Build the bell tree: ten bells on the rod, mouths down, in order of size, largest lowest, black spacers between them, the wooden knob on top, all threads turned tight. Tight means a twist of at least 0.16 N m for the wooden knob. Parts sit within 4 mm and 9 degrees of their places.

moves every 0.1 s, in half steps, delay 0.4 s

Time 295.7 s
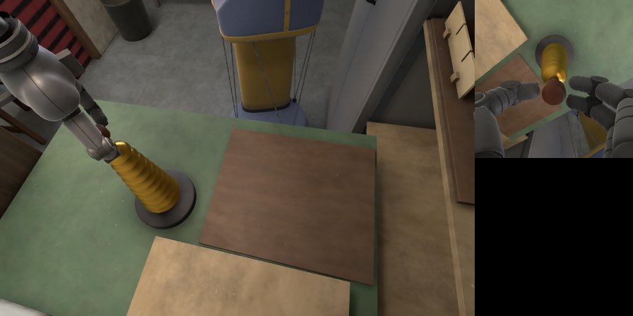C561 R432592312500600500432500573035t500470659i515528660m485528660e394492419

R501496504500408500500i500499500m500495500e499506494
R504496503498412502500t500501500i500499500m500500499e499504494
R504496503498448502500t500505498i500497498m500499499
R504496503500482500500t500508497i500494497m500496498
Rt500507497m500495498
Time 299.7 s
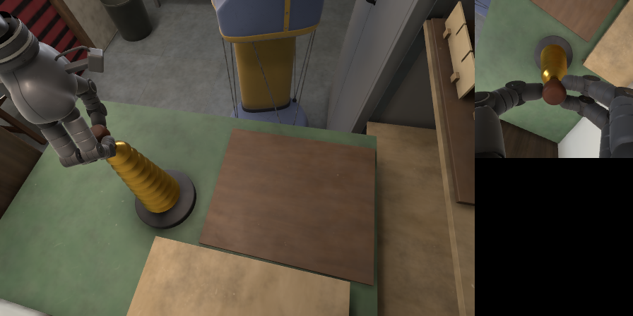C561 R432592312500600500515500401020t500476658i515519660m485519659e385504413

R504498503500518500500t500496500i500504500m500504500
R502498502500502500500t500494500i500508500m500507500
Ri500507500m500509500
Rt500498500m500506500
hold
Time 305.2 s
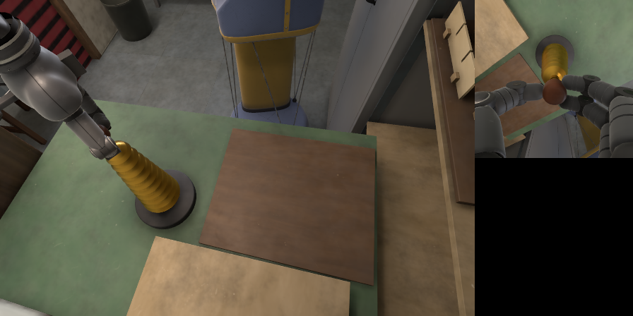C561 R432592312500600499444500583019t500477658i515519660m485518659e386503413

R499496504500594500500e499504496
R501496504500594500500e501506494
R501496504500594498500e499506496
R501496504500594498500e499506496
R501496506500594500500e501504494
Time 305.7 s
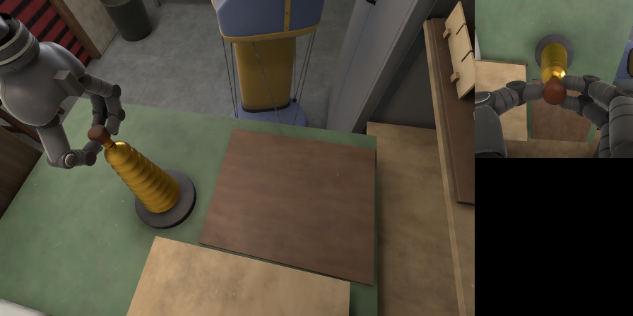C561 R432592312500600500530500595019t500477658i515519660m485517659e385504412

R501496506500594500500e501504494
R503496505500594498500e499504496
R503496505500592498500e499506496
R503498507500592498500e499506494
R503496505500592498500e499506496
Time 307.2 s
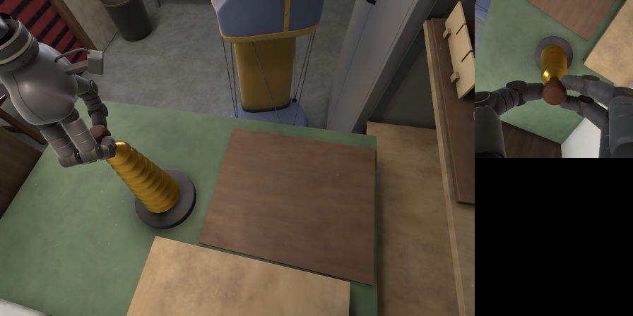C561 R432592312500600500512500401019t500477658i515518660m485519659e385504412

R495496507500506498500
hold
R495498505
hold
Rt500512494i500496497m500485493
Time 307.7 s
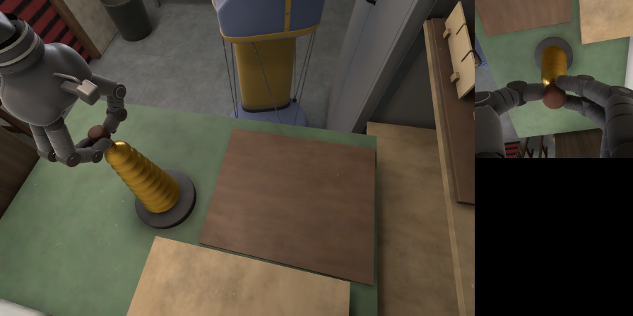C561 R433592312499600500455500411016t500478657i515512658m485522660e385504412

Rt500504498i500499499m500494498
Rt500499500i500501500m500500501
Rt500498500i500502500m500501500
Rt500497500i500503500m500503500
Rt500496500i500504500m500504500
Rt500488501i500518500m500512499
Rt500488502i500521500m500508499
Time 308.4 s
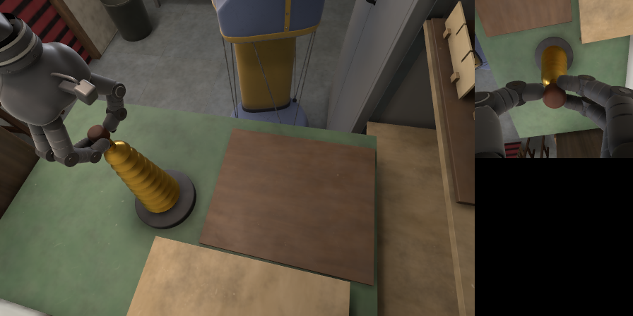C561 R433592312500600500453500411019t500476658i515513659m485523661e385505412

Rt500494501i500520500
Rt500500499i500506501m500501500
R506494501t500500501i500501502m500502502
R504476503e514486504
R504456503e524470512
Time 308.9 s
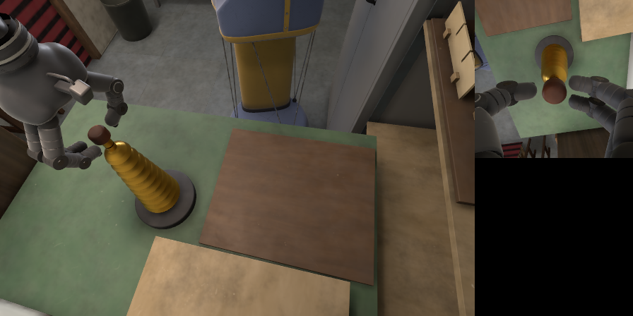C561 R431592313500600500453500412046t500464659i515532659m485533660e384505412

R508442501i500499501e535464509
R514440498e546462505
R534456487e565460498
R554474476e571468483
R568486468e566486468
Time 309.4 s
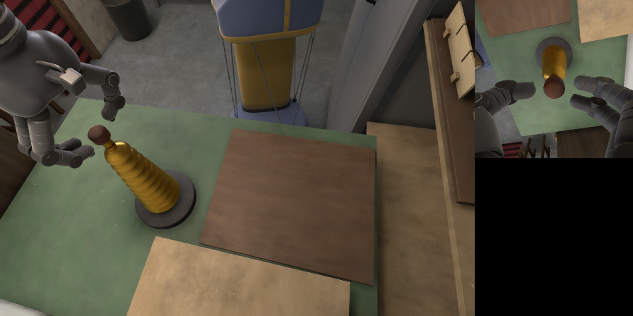C561 R432586312501600500453500412049t500463660i515536661m485535662e387501414

R572492465e559500459
R570496466e557506458
R570494468
R563494473
R552494480
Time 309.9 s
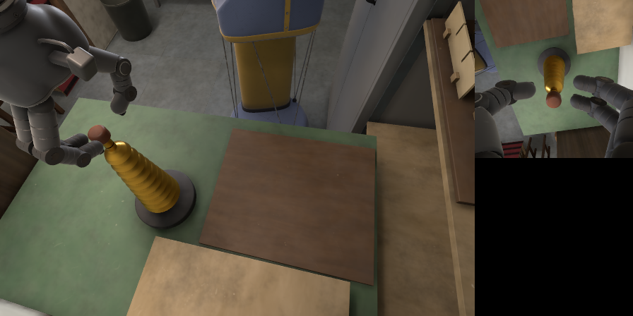C561 R445578306500600500453500412049t500463660i515535662m485535662e404491412

R530496490
hold
hold
hold
hold
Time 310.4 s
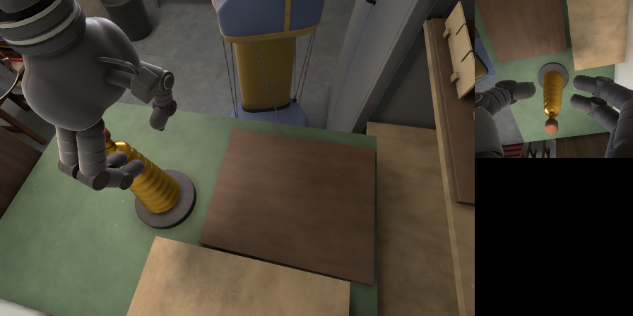C561 R461577298500600500453500412049t500463660i515535662m485535662e419492403

hold
hold
hold
hold
hold
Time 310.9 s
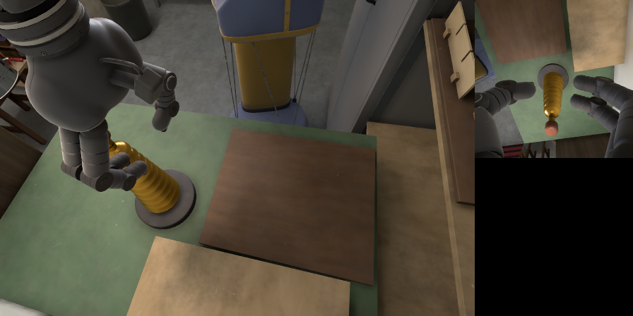C561 R461577297500600500453500412049t500463660i515535662m485535662e419492402

hold
hold
hold
hold
hold
hold
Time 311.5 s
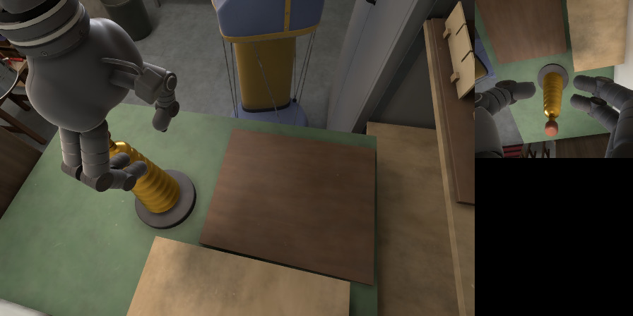C561 R461577297500600500453500412049t500463660i515535662m485535662e419492403

hold
hold
hold
hold
hold
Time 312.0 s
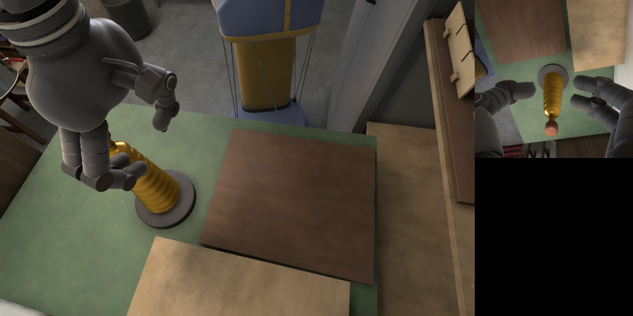C561 R461577297500600500453500412049t500463660i515535662m485535662e419492403

done
